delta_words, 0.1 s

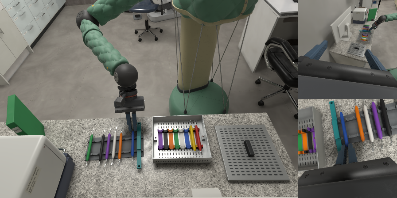R -115 614 399, 3 83 -56, -100 0 -4, 8. L 640 199 342, -86 37 -36, -25 31 92, 110. Base. Camera 643, -6 75 66, 100 8 0

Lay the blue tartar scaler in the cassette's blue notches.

R left 1 close 8 L right 0 B500500500
